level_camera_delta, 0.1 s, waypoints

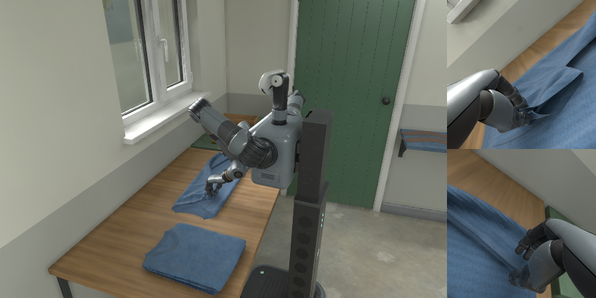R 11 854 1813, 1 100 -1, -83 1 55, 30, tips 17 24 124, 26 70 125, 6 70 125, -15 70 121. L -80 850 1354, -22 97 8, 91 23 -35, 0, tips 16 -39 124, 24 -53 125, 6 -52 126, -13 -48 121. Base. Camera 895, -1 41 91, 100 3 0

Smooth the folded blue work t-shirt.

R498516500500502500499t500500501i500500500m500500500r500500500 L502502500t506464483i498520490m500513493r500499500 B500500500
